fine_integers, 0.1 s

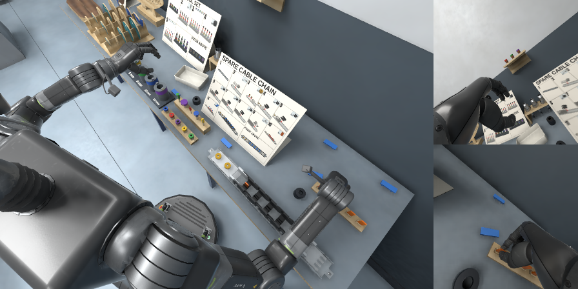R 450 -539 44, 0 0 -100, 94 -34 0, 0, tips 15 38 124, 17 53 126, 7 44 70, -10 40 62, -21 40 56. L 469 199 330, 68 -19 -71, -68 19 -71, 41, tips 15 -19 124, 24 -75 125, 6 -74 125, -10 -40 66, -22 -39 59. Base. Camera 73 -308 817, 39 25 -88, 49 -87 -3
45020,-53912,4403,-25740,-17999,-13,0,1541,3763,12430,1723,5250,12583,660,4405,6993,-995,4026,6208,-2084,3989,5575,46945,19874,33008,-15408,20215,-8422,4078,1526,-1886,12410,2363,-7483,12491,629,-7445,12519,-1018,-3988,6604,-2169,-3896,5943,0,0,0

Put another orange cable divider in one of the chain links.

44727,-53625,5929,-25738,-18004,-19,0,1608,4440,12248,1824,4398,12295,660,4405,6693,-995,4026,5911,-2061,3992,5464,46925,19886,33013,-15408,20209,-8435,4102,1542,-1840,12404,2361,-7487,12488,610,-7524,12515,-1033,-3985,6519,-2160,-3905,5957,1,-8,-2
